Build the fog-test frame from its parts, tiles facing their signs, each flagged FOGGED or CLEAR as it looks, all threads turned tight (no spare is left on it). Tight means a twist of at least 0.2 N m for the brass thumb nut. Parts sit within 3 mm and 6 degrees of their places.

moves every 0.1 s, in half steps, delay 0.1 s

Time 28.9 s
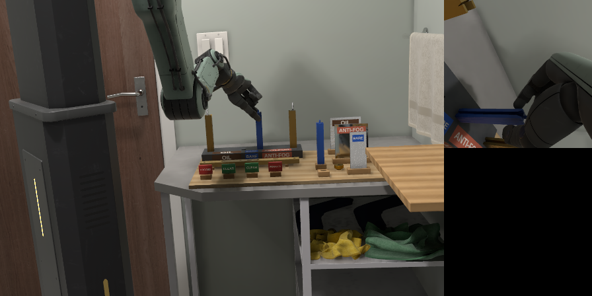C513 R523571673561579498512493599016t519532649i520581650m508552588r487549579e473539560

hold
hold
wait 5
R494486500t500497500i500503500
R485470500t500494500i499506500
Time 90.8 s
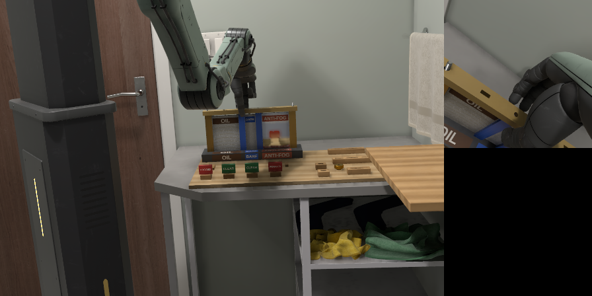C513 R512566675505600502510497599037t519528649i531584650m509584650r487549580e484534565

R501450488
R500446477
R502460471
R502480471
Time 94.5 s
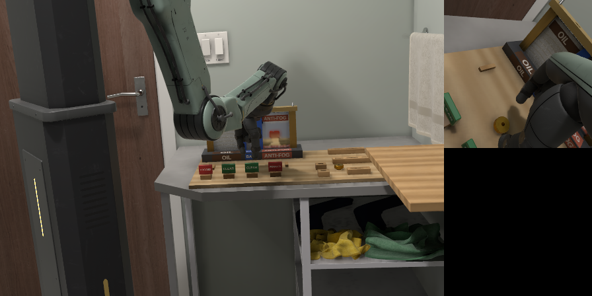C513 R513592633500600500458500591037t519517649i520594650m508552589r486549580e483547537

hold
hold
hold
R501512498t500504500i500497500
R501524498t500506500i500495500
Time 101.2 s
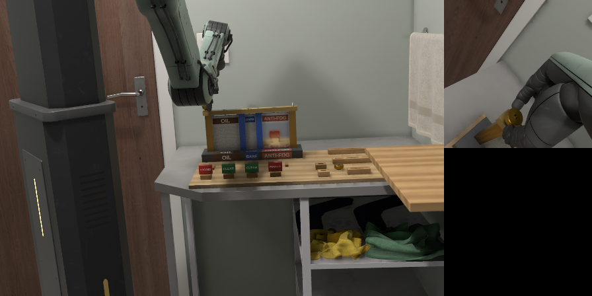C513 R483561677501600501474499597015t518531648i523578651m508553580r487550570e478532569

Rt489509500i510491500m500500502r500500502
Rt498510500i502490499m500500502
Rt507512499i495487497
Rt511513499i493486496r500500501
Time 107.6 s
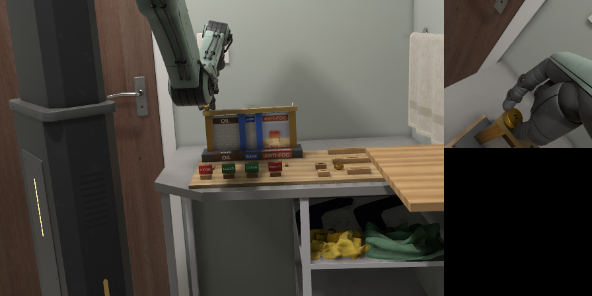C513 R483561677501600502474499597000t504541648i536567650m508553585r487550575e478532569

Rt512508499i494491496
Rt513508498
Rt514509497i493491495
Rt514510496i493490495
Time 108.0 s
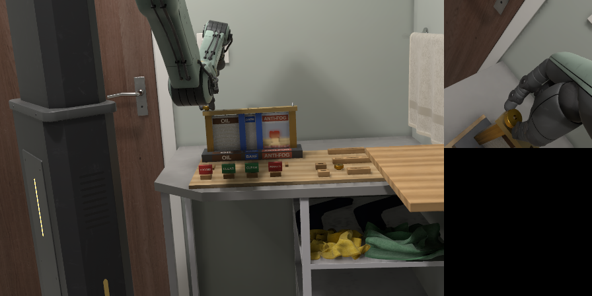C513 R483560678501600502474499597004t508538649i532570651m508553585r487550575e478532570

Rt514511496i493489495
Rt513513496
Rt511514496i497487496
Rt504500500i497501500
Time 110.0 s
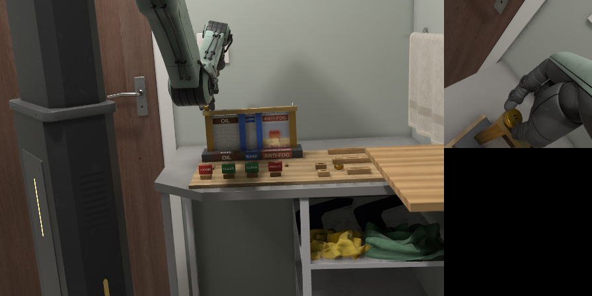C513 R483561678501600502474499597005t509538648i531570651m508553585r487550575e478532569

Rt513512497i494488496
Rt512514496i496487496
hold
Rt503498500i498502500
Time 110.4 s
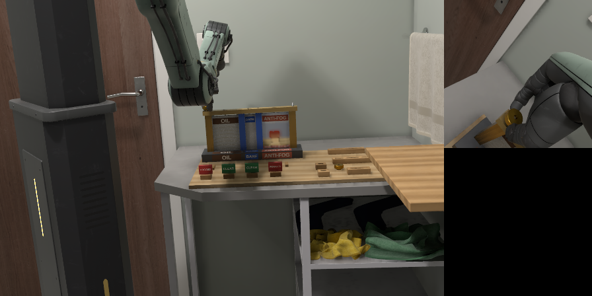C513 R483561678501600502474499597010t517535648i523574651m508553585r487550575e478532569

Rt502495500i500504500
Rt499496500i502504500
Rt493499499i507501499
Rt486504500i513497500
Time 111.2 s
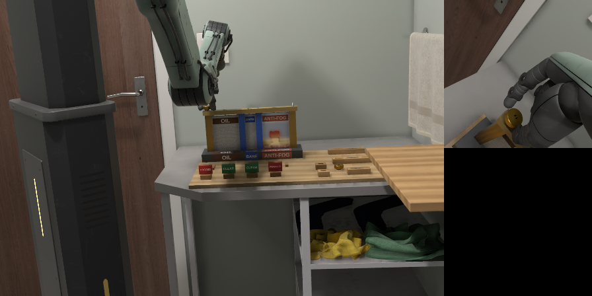C513 R483561677501600502474499597007t503537648i538572651m508553585r487550575e478532569

Rt511513498i493486496
Rt512508499i494490497
Rt512508499i494490497
Rt512508499i493491496
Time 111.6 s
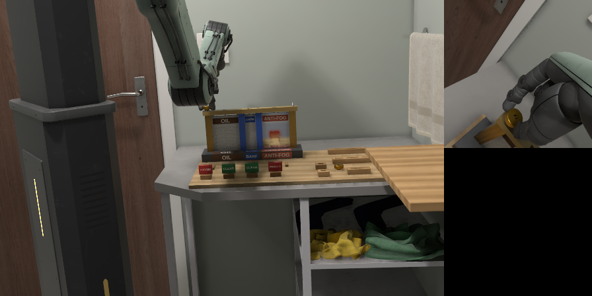C513 R483561677501600502474499597000t505541648i536567651m508553585r487550575e478532569

Rt513509498i493491496
Rt514510497i493490495
Rt514511496i493489495
Rt513513496i494488495
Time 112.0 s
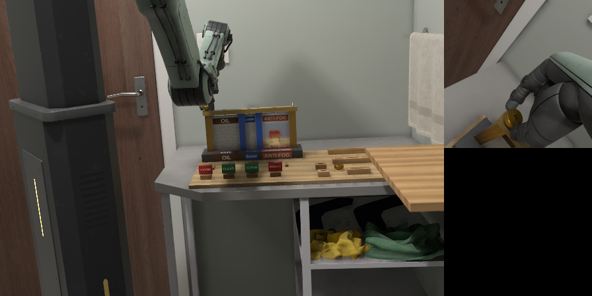C513 R483561678501600502474499597007t510537649i530571651m508553585r487550575e478532569

Rt511514496i495487496
hold
Rt502499500i498501500
Rt500496499i500504499
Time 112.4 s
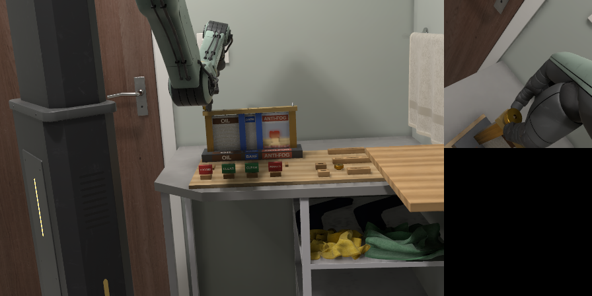C513 R483561678501600502474499597010t520535649i521574651m508553585r487550575e478532569

Rt499495499i501504499
Rt495497499i505503499
Rt488501500i510499500
Rt484506500i514494500
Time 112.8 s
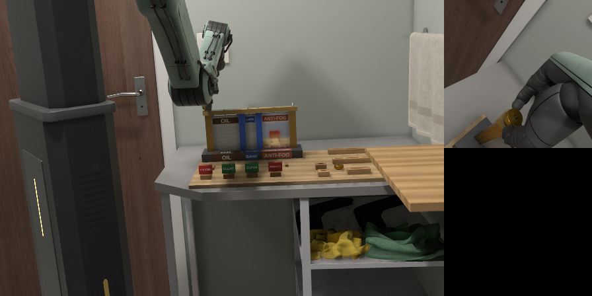C513 R483561677501600502474499597016t519531648i523578650m508553585r487550575e478532569

Rt486509500i513492500
Rt495510500i506491500
Rt504512499i498489498
Rt510513499i492486497
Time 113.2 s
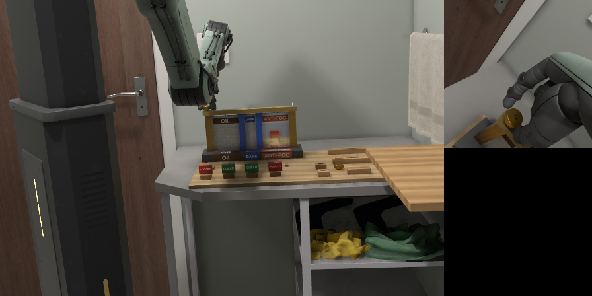C513 R483561678501600502474499597002t503540648i538569650m508553585r487550575e478532569

Rt512508500i493490497
hold
Rt512507499i495491496
Rt512508498i494491496
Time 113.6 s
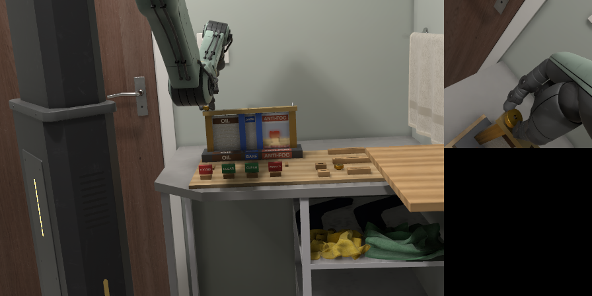C513 R483561677501600502474499597000t506541649i534567651m508553585r487550575e478532569

Rt513509497i494491496
Rt513510496i493490495
Rt513511496i494489495
Rt512512496i494488495
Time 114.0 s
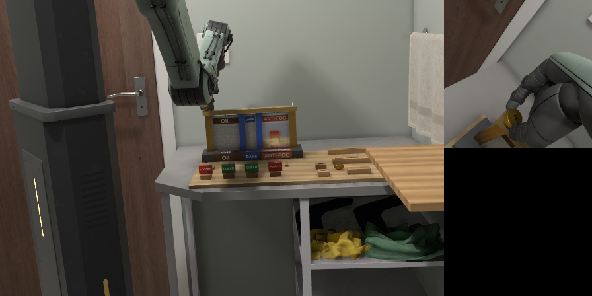C513 R483561678501600502474499597006t511537648i529571651m508553585r487550575e478532570

Rt511514496
Rt504500500i496501500
Rt502497500i498503500
Rt501496500i499505500
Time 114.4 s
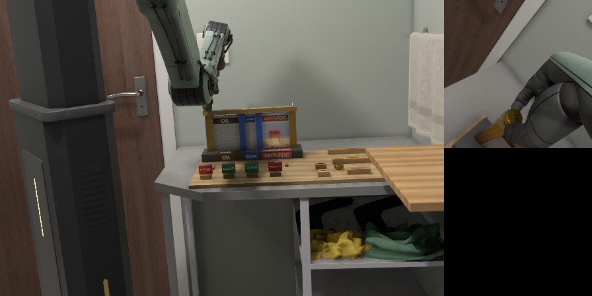C513 R483561678501600502474499597011t519534649i521575651m508553585r487550575e478532569

Rt499497500i503503500
Rt492500500i509501500
Rt486504500i514496500
Rt484508500i514492500
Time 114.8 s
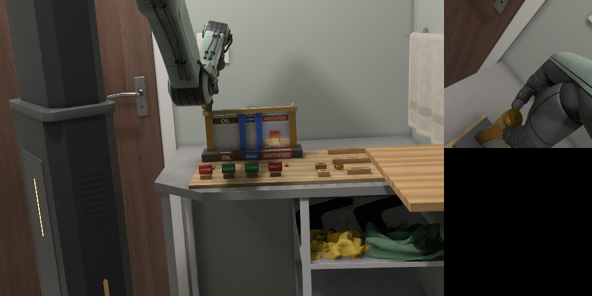C513 R483561677501600502474499597016t517531649i524578651m508553585r487550575e478532569

Rt490509499i508491499
R500500500t500511499i500490498
Rt508513499i494487497
Rt511513498i493487496
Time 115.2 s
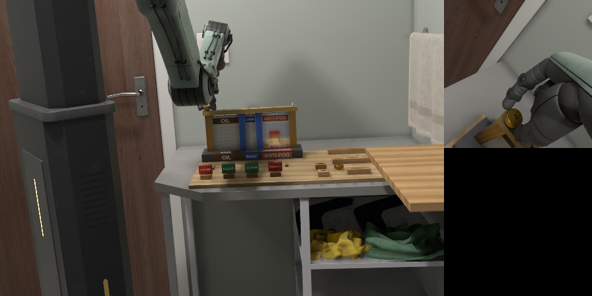C513 R483561677501600502474499597002t503540648i537568650m508553585r487550575e478532569

Rt512508499i495490497
Rt512507499i495491497
Rt513507498i494491496
Rt513508498i493491496
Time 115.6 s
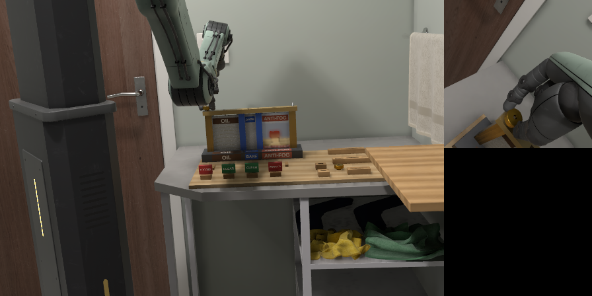C513 R483561678501600502474499597000t506541648i535567651m508553585r487550575e478532569

Rt514509497i493491495
Rt514511497i493490495
Rt514512496i494489495
Rt513513496i495488496
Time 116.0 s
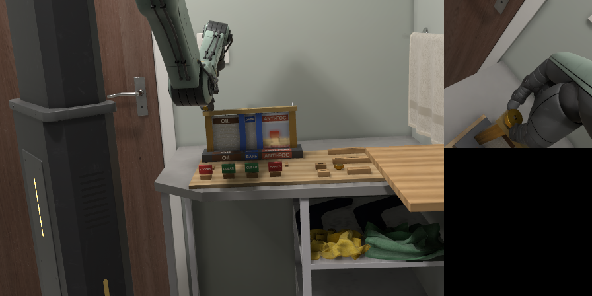C513 R483561678501600502474499597007t511536648i528572651m508553585r487550575e478532569

hold
Rt504499500i498501500
Rt502496500i500504500
Rt499496500i501504500
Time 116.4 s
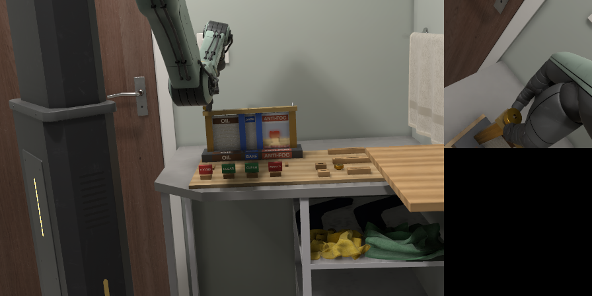C513 R483561678501600502474499597011t520534648i521575651m508553585r487550575e478532569

Rt494498500i506502500
Rt488502500i512498500
Rt484507500i515493500
Rt488509500i512491500
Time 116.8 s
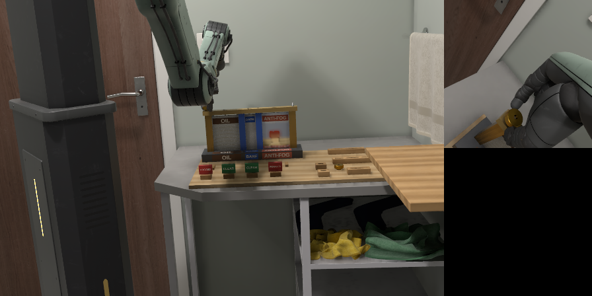C513 R483561677501600502474499597016t514531648i527578651m508553585r487550575e478532569

Rt496510500i504491499
Rt506512499i496488497
Rt510513498i492486496
Rt512509499i493490497
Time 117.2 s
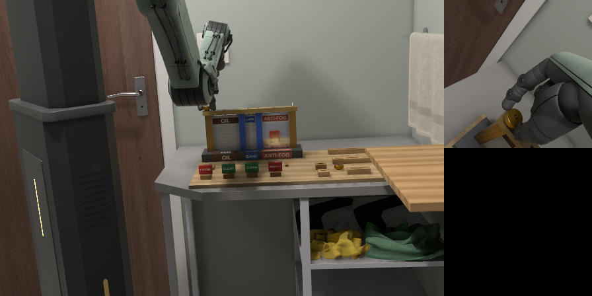C513 R483561677501600501474499597000t504541649i537567650m508553585r487550575e478532569

R500500500t512508499i494491497
Rt512508498
Rt512509498i494491496
Rt512510497i493490495
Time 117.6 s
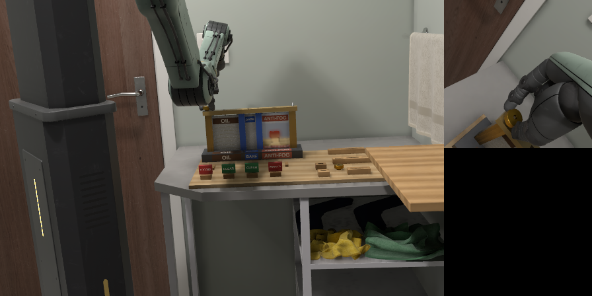C513 R483561678501600502474499597003t508539649i533568651m508553585r487550575e478532569

Rt513511496i493490495
Rt512512496i494489495
Rt511513496
Rt509514496i497487496
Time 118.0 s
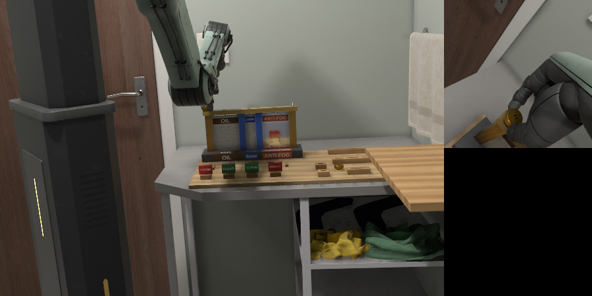C513 R483561678501600502474499597008t515536648i526573651m508553585r487550575e478532569

Rt503499500i497501500
Rt501496500i498504500
Rt500495500i500505500
Rt497497500i504503500
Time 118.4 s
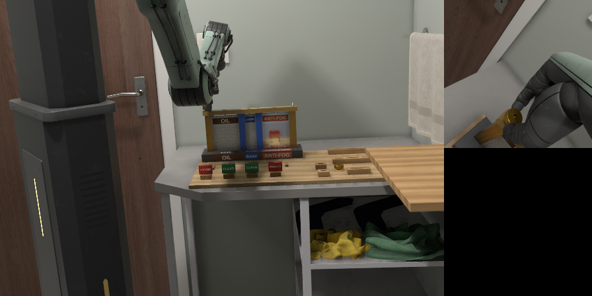C513 R483561677501600502474499597012t519533649i521575651m508553585r487550575e478533569

Rt490500500i510500500
Rt485505500i514495500
Rt485508500i514492500
Rt492509499i507491499
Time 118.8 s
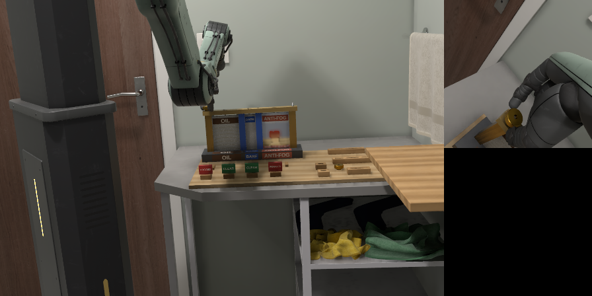C513 R483561677501600502474499597014t510532649i531577651m508553585r487550575e478533569

Rt502511499i499489498
Rt509513498i493487496
Rt511513498i493487496
Rt511508499i494491497
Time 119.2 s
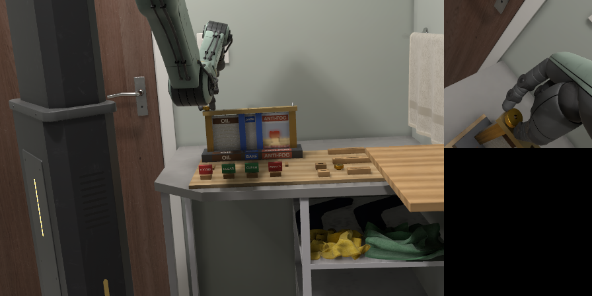C513 R483561677501600502474499597000t505542648i536566650m508553585r487550575e478533569

Rt512507499
Rt513507498i494491496
Rt513508498i493491496
Rt514509497i493491495
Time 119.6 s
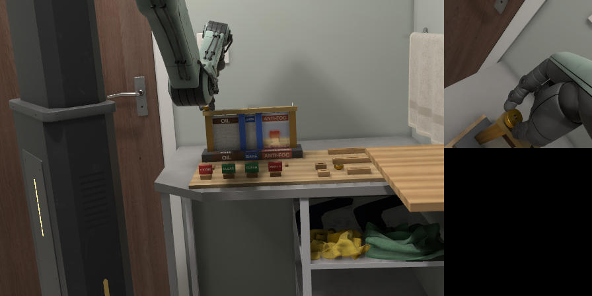C513 R483561678501600502474499597002t507540648i533568651m508553585r487550575e478532569

Rt513511497i493490496
Rt513512496i495488495
Ri496487496
Rt510514496
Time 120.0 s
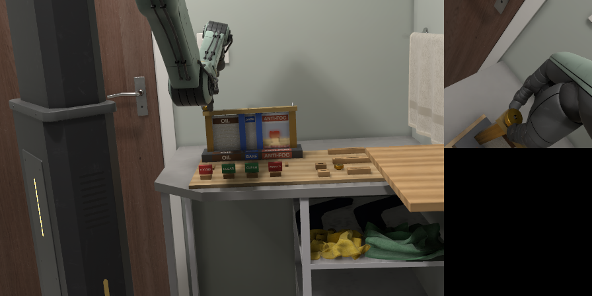C513 R483561678501600502474499597009t515535649i525573651m508553585r487550575e478532569

Rt503498500i498502500
Rt501496500i500505500
Rt498496500i502504500
Rt492498500i507501500
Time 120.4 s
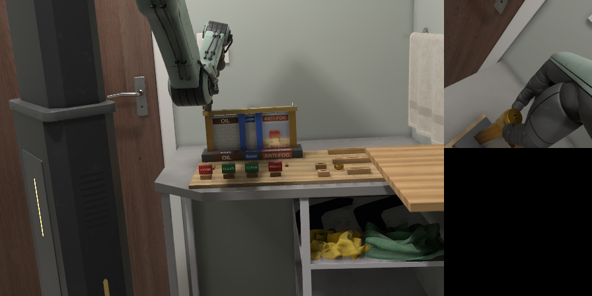C513 R483561677501600502474499597013t520533649i521576651m508553585r487550575e478532569

Rt487503500i513497500
Rt484508500i514493500
Rt489509499i510492499
Rt498510499i502490498
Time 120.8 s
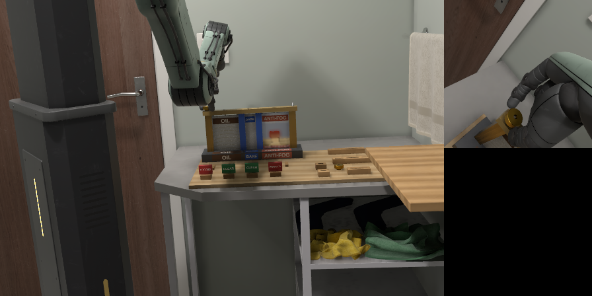C513 R483561677501600502474499597012t507533649i534575651m508553585r487550575e478533569

Rt507512499i495488497
Rt511513498i493486496
Rt512508499i494490497
Rt512508499
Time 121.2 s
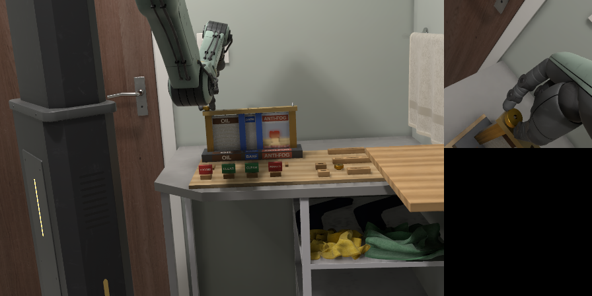C513 R483561677501600502474499597000t505541648i536567650m508553585r487550575e478532569

Rt512508499i494491496
Rt513508498i493491496
Rt514509497i493491495
Rt514510497i493490496
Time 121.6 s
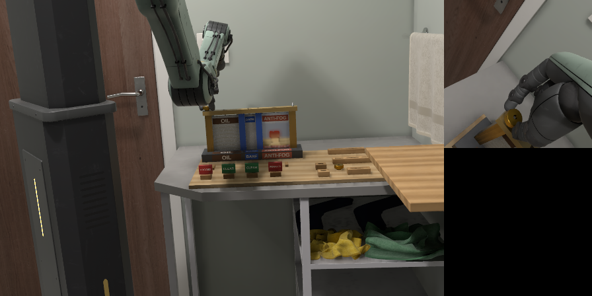C513 R483561678501600502474499597003t507539648i532569651m508553585r487550575e478532569

Rt514512496i494488495
Rt513513496i495487496
Ri497487496
Rt504499500i497501500
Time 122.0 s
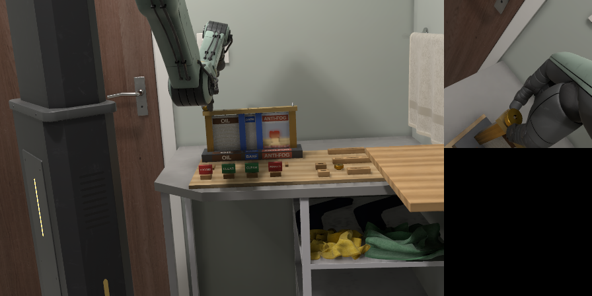C513 R483561678501600502474499597010t516535648i524574651m508553585r487550575e478532569

Rt502496500i499503500
Ri500504500
Rt496498499i505502499
Rt489502500i511499500
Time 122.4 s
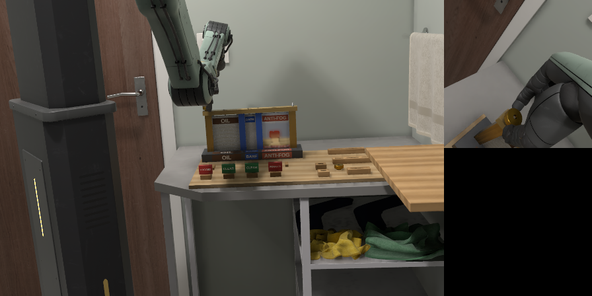C513 R483561677501600502474499597015t520531648i521577651m508553585r487550575e478533569

Rt484506500i515494500
Rt486508500i513492500
Rt494509500i506491499
Rt504511499i498489498
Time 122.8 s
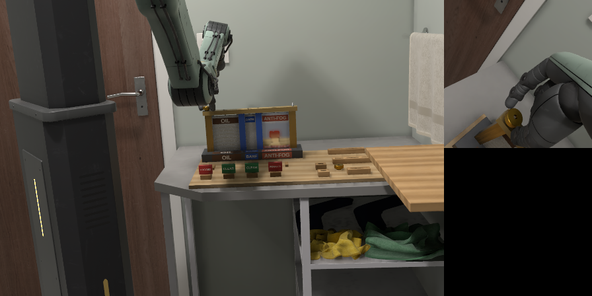C513 R483561677501600502474499597009t504535648i536573651m508553585r487550575e478533569

Rt510514498i493486496
Rt512509499i493490497
hold
Rt512508499i494491496
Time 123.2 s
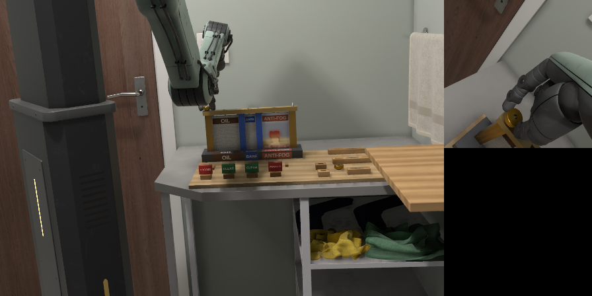C513 R483561677501600502474499597000t505541648i536567650m508553585r487550575e478533569

Rt512509498i494491496
Rt513510497i494490495
Rt513510496i493490495
Rt512511496i493489495
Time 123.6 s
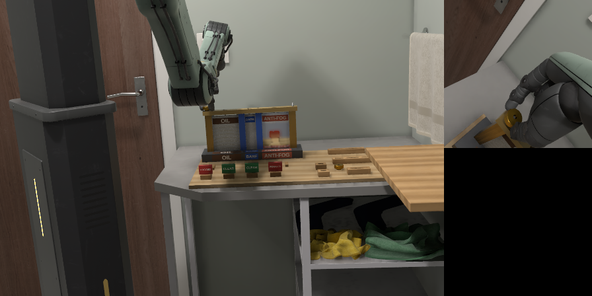C513 R483561678501600502474499597005t510538649i531570651m508553585r487550575e478532569

Rt511512496i494488496
Rt510514496
Rt503499500i497501500
Rt502497500i499503500
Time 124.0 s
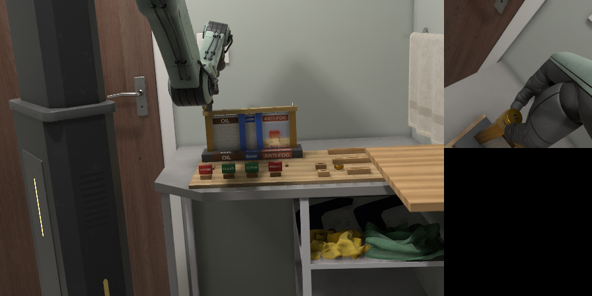C513 R483561678501600502474499597009t518535648i522573651m508553585r487550575e478533569

Rt500495500i499505500
Rt498497500i503503500
Rt491499500i508501500
Rt486504500i514496500
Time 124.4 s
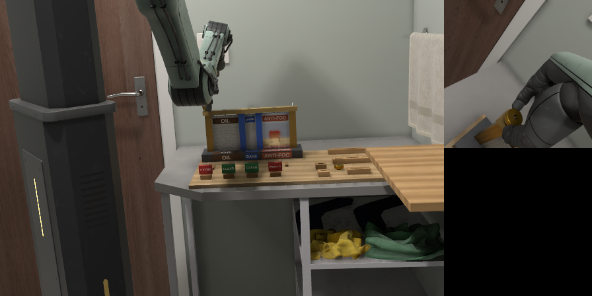C513 R483561677501600502474499597016t518531648i523578651m508553585r487550575e478533569

Rt484508500i514492500
Rt491509499i509491499
Rt500511499i500490498
Rt509513499i494487497
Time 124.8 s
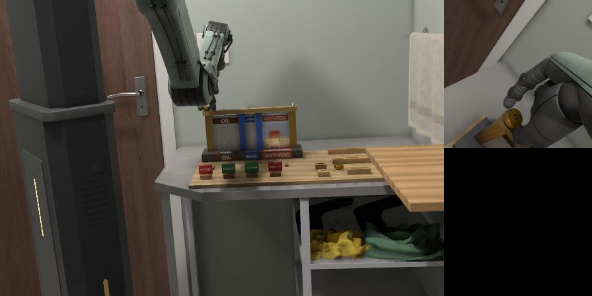C513 R483561677501600502474499597006t503537648i538571651m508553585r487550575e478533569

Rt511513498i493487496
Rt511508499i494491497
Rt511507499
Rt512507498i494491496
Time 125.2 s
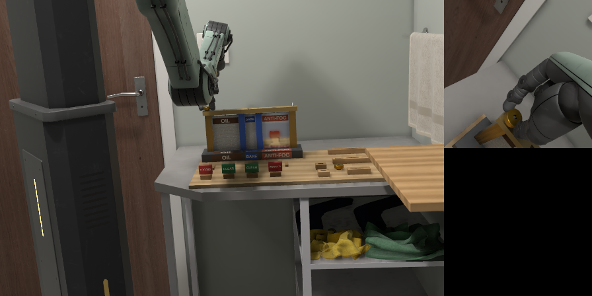C513 R483561677501600502474499597000t505542648i535567650m508553585r487550575e478532569

Rt513508498i494491496
Rt513509497i493491495
Rt514510497i493490496
Rt513512496i494489495
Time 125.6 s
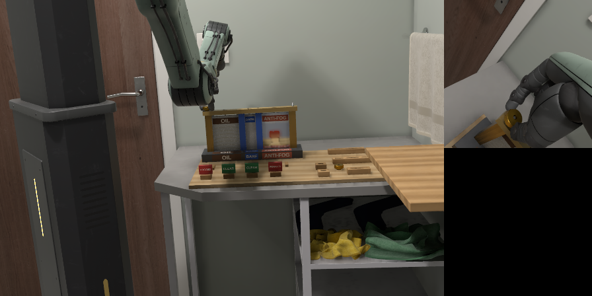C513 R483561678501600502474499597005t510538648i530570651m508553585r487550575e478532569

Rt512513496i495488496
Rt510514496
Rt504498500i498502500
Rt502496500i500504500
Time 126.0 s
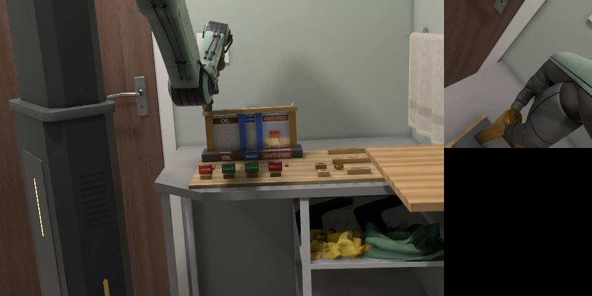C513 R483561678501600502474499597010t519534648i521574651m508553585r487550575e478532569

Rt499496500i501504500
Rt494498500i506502500
R500500500t487502500i512498500
Rt484507500i515494500
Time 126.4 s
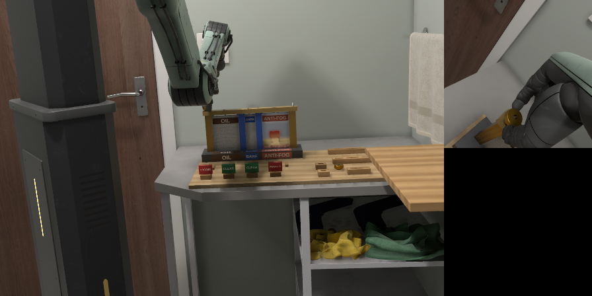C513 R483561677501600502474499597016t519531648i523578651m508553585r487550575e478533569

Rt487509500i511492500
Rt496510499i504491499
Rt505512499i496488497
Rt511513498i493486496
